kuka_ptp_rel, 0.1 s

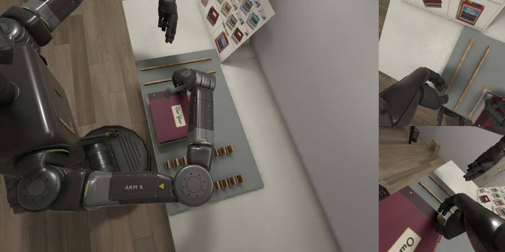R joints 98 28 -94 91 110 -55 -32, 487 3 882, -1 -2 -100, 2 100 -2, 27, tips 15 26 124, 23 68 125, 6 68 125, -10 40 66, -21 39 59. L joints 94 42 -73 80 96 -103 91, 520 200 948, -44 -59 -67, -42 -53 74, 15, tips 15 -32 125, 24 -62 126, 6 -62 126, -10 -41 66, -21 -40 59. Torso joints 217. Base. Camera 292 -346 1592, 22 25 -94, 90 -42 9

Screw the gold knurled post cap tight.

R: PTP_REL {A1 -1.16, A2 -3.31, A3 1.99, A4 -5.84, A5 2.76, A6 -7.89, A7 -11.80}
L: GRIP(14.5)
